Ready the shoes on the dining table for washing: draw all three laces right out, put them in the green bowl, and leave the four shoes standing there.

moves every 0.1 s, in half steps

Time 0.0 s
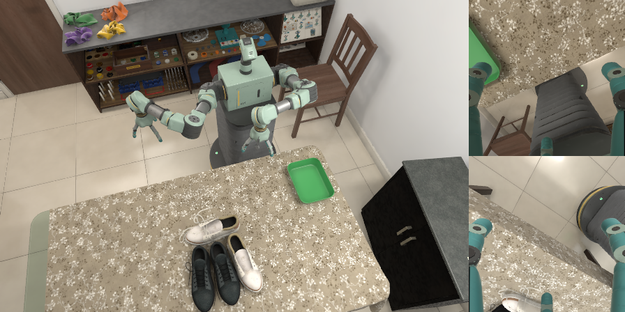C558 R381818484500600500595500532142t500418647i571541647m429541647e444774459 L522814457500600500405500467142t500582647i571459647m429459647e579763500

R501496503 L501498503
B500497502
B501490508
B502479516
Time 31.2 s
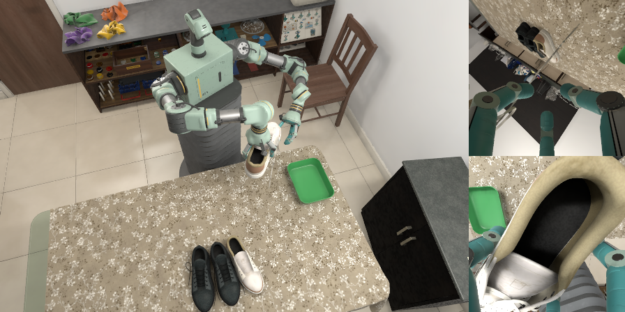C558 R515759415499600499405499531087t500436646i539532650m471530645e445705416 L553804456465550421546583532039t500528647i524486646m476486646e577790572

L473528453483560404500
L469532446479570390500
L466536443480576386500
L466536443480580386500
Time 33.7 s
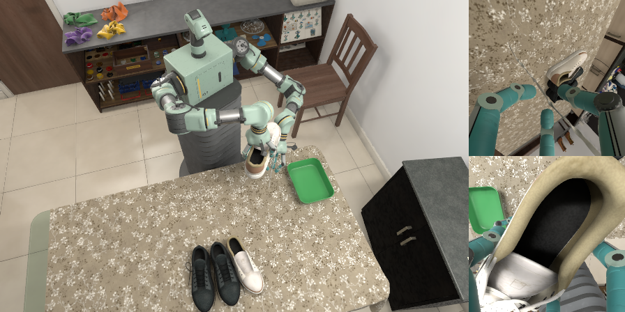C558 R515759415499600499405499531087t500436646i539532650m471530645e445705416 L538819427480576439571468437033t500525646i521488647m479488647e571793528

hold
Lt500496500i496503500m504502500
Lt500495500i495503500m505502500
Lt500495500m505503500
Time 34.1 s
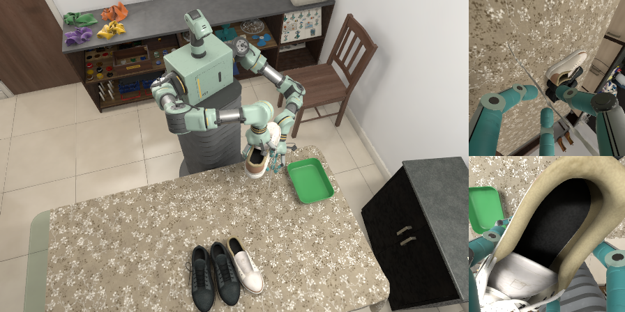C558 R515759415499600499405499531087t500436646i539532650m471530645e445705416 L538819426480576439571468437028t500522647i519489647m481489647e570793527

Lt500495500i495503500m505503500
Lt500495500i495503500m505503500
Lt500495500i495503500m505503500
Lt500495500i495503500m505503500
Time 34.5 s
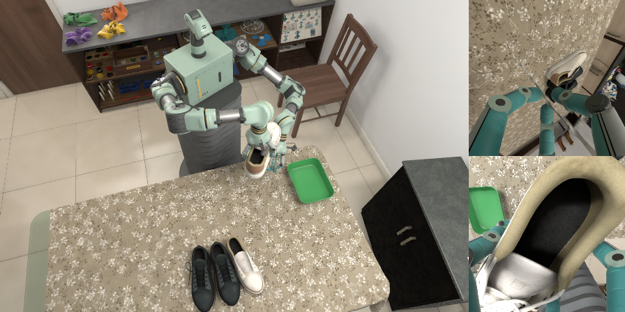C558 R515759415499600499405499531087t500436646i539532650m471530645e445705416 L538819426480576439571468437014t500515647i513493647m487493647e570793527

Lt500495500i495503500m505503500
Lt500495500i495503499m505503499
Lt500495500i495503499m505503499
Lt500495500i495503500m505503500
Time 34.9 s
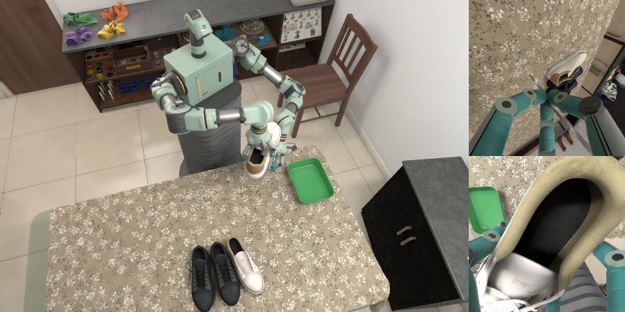C558 R515759415499600499405499531087t500436646i539532650m471530645e445705416 L538819426480576439571468437003t500510647i508496647m492496647e570793527

Lt500495500i496502500m504502500
Lt500494500i495503500m505503500
Lt500493499i494504499m507504499
Li495503498m504502498
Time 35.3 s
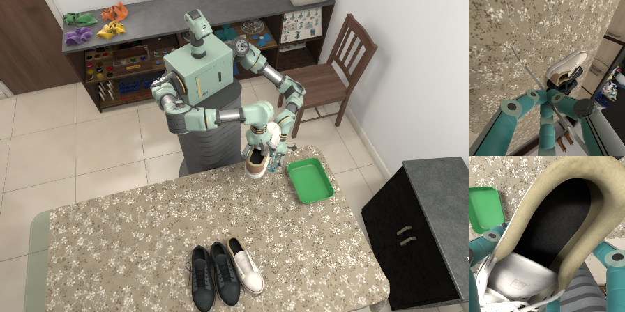C558 R515759415499600499405499531087t500436646i539532650m471530645e445705416 L538819426480576439571468437000t500508649i506496649m493496649e570793527

Lt500486492i484509490m517510489
Lt500476485i474516479m528516478
Lt500471480i468520470m534520469
Li469519471m534520470
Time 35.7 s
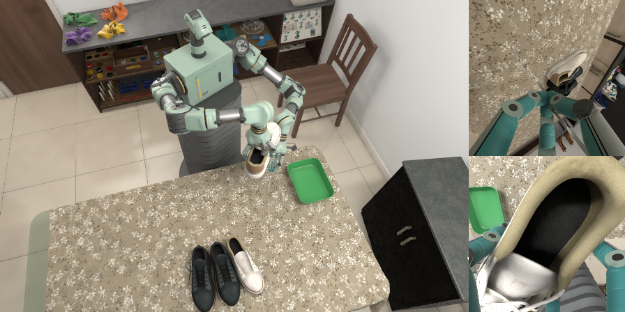C558 R515759415499600499405499531087t500436646i539532650m471530645e445705416 L538819426480576439571468437000t500505648i504498647m494497648e570793527

hold
hold
hold
hold
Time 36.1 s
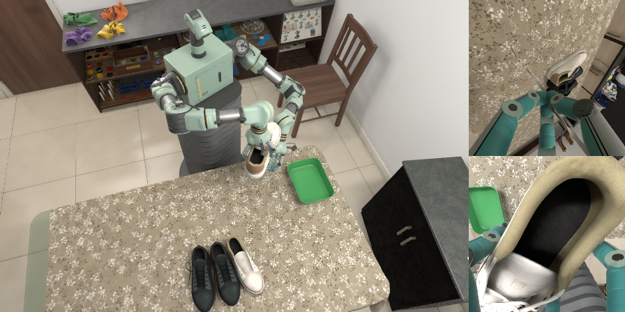C558 R515759415499600499405499531087t500436646i539532650m471530645e445705416 L538819426480576439571468437000t500506648i504497648m494497648e570793527

hold
hold
hold
hold
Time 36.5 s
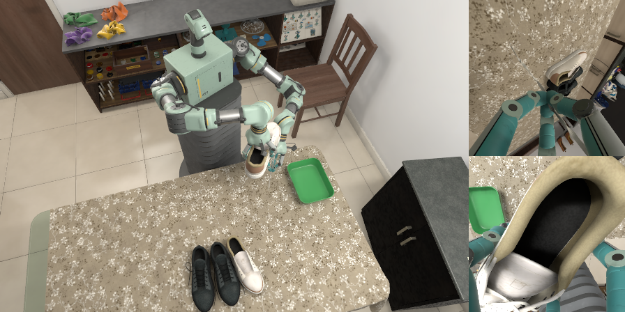C558 R515759415499600499405499531087t500436646i539532650m471530645e445705416 L538819426480576439571468437000t500506648i504497648m494497648e570793527

hold
hold
L496492492508474521500
L495488482516446543500
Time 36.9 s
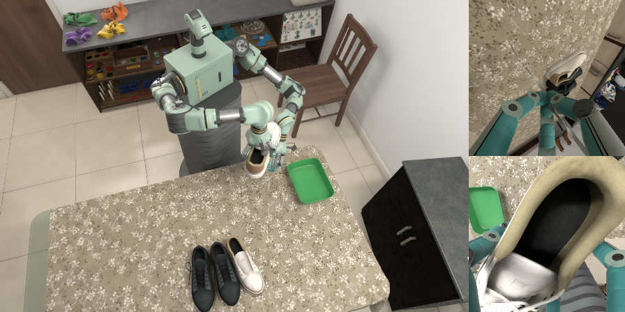C558 R515759415499600499405499531087t500436646i539532650m471530645e445705416 L538819426480576439572469438000t500506648i504497648m494497648e570793527

L494482473522422562500e482502465
L496480467521412572500
L506472462506412584500
L519464456490414596500
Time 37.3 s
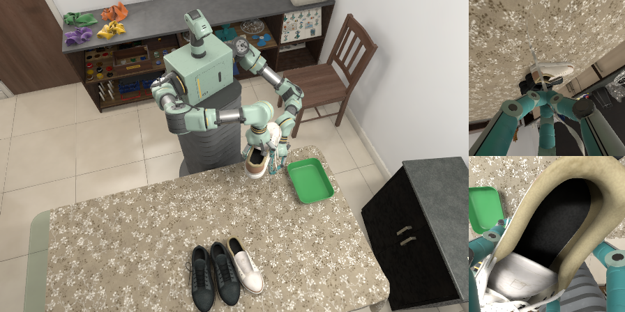C558 R515759414499600499405499531087t500436646i539532650m471530645e445705416 L538816420479574436597509478000t500506648i504497648m494497648e568793523

L530458453476420608500
L537452451469426614500
L541450452467434622500e445580522
L541446452468442624500e438576509
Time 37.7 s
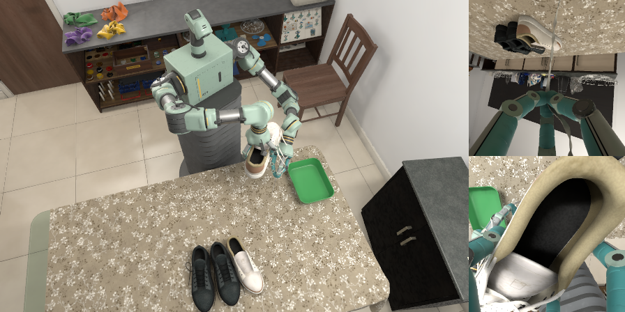C558 R515759415499600499405499531087t500436646i539532650m471530645e445705416 L543808412471548417578562508000t500506648i504497648m494497648e563803527

L543448453468452631500e434570497
L544444455472460632500e437554486
L548434463485468630500e459526476
L549418472501474626500
